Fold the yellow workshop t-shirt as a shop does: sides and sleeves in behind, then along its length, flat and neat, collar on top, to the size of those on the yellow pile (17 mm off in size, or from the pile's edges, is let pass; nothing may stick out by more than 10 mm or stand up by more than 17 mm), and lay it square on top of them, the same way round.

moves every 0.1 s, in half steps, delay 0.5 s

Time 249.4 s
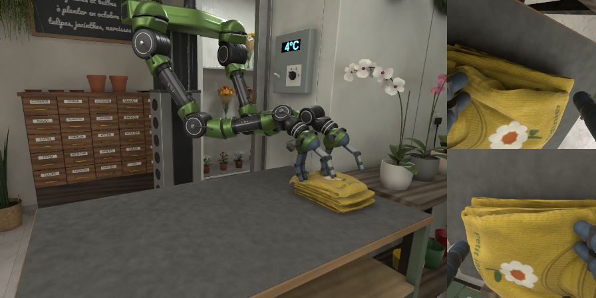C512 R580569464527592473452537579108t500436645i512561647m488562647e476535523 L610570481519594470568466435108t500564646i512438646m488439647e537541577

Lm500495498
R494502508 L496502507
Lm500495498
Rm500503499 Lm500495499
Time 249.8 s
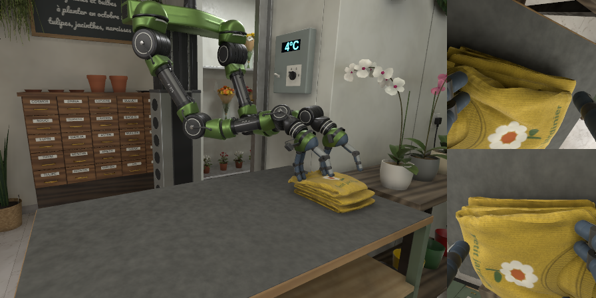C512 R579569466527592473452538579109t500436645i512562647m488562647e475536523 L609570483519594470568466436109t500564646i512437647m488438647e536542579

Ri500504499
L497500503
hold
hold
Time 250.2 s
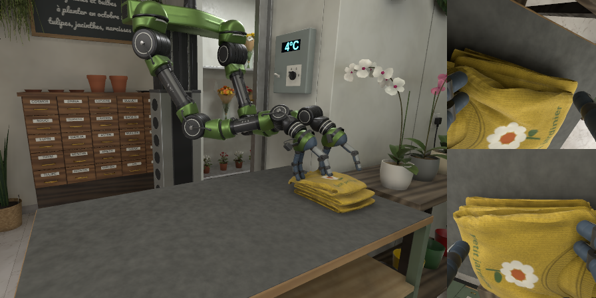C512 R579570467527592473452538579109t500436645i512564646m488562647e474537524 L609570484519594470568466436109t500564646i512437647m488437646e536542580

Li500497500
hold
Ri500503499 Lm500497500
Li500498499
Lm500498500
Ri500503500
Lm500498499
Rm500503499
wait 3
Lm500498500
hold
Rm500502500
hold
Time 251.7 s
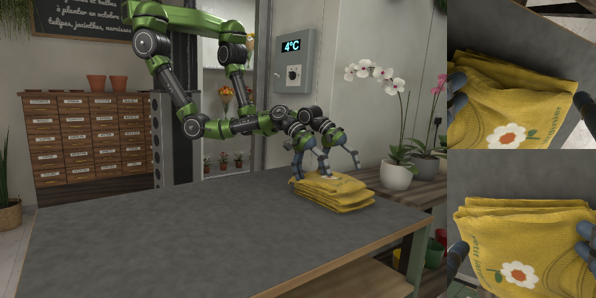C512 R579569467527592473452537579110t500436645i512563647m488563647e474537524 L609570484519594470568466435110t500564646i512437647m488437647e536542580

Lm500499500
hold
R496500502500500500500t500506500i500496500m500496500 Lt500496500i500504500m500504500
Rm500495500 L499500502500500500500i500505500m500505500
R496498499503500500500i500495500m500495500 L499498502500500503500i500505500m500505500
R495494496507500498500i500498500m500498500 L502494501501500506500t500500499i500501500m500502500
R494492495511502499500t500506501i500495501m500495501 L503492500502500510500t500496500i500504501m500504501
R491490492517504498500t500500501i500497500m500498500 L504490501504500514500t500501500i500501500m500501500
R488488493521504499500t500499500i500498500 L504486501506498518500t500496501i500504501m500504501
R486486491525504497500 L505486504508498522500t500499500i500501500m500501500
R485488490528504497500 L503486503508498525500t500495500i500503500m500503500
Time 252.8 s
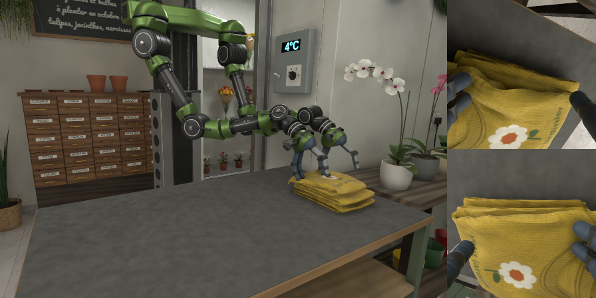C512 R578570467527593474452537580100t500442645i512559647m488559646e474537524 L609570485518594470569467435102t500560646i512442646m488440646e536542580

R485490490532506495500 L503488503508498528500t500492500i500505500m500505500
R486494489534506497500 L502492501510498529500t500502500i500498500m500499500
R486498489535506498500 L502494501509498530500m500498500
R488500490535506498500 L500498500509498530500
